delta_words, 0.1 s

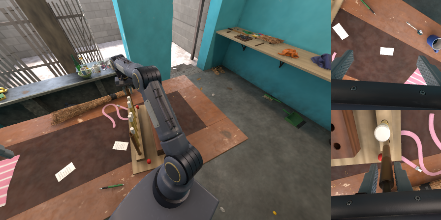R -255 563 628, 0 100 0, -97 0 -25, 27. L -448 312 67, 0 100 0, -66 0 -75, 110. Base. Head -49 50. Camera 830, 0 77 64, 100 0 0

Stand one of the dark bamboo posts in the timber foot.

R down 6 tipaway 0 L right 0 tipaway 0 B500500500
